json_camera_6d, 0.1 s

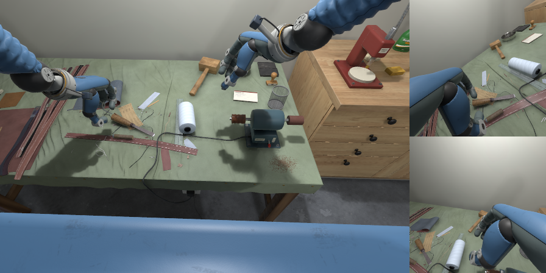R 75 -211 710, -52 51 69, 3 -79 61, 51, tips 27 35 198, 37 110 199, 7 113 199, -22 114 194. L -382 -87 803, 0 62 79, -11 78 -61, 27, tips 29 -37 178, 30 -111 178, 11 -70 120, -18 -65 107. Camera 740, 0 -61 -79
{"right": {"position": [0.075, -0.211, 0.710], "rotation": [-0.855, -0.340, -0.392, 0.032, -0.789, 0.613], "gripper": 0.051, "thumb": [0.027, 0.035, 0.198], "index": [0.037, 0.110, 0.199], "middle": [0.007, 0.113, 0.199], "ring": [-0.022, 0.114, 0.194]}, "left": {"position": [-0.382, -0.087, 0.803], "rotation": [0.993, 0.091, -0.070, -0.115, 0.780, -0.615], "gripper": 0.027, "thumb": [0.029, -0.037, 0.178], "index": [0.030, -0.111, 0.178], "middle": [0.011, -0.070, 0.120], "ring": [-0.018, -0.065, 0.107]}}

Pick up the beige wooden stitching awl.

{"right": {"position": [0.038, -0.208, 0.708], "rotation": [-0.784, -0.399, -0.476, 0.033, -0.792, 0.609], "gripper": 0.045, "thumb": [0.027, 0.039, 0.198], "index": [0.037, 0.111, 0.200], "middle": [0.007, 0.113, 0.199], "ring": [-0.022, 0.114, 0.194]}, "left": {"position": [-0.390, -0.059, 0.837], "rotation": [0.992, 0.100, -0.076, -0.126, 0.785, -0.607], "gripper": 0.027, "thumb": [0.029, -0.036, 0.181], "index": [0.030, -0.110, 0.178], "middle": [0.011, -0.070, 0.119], "ring": [-0.018, -0.065, 0.106]}}
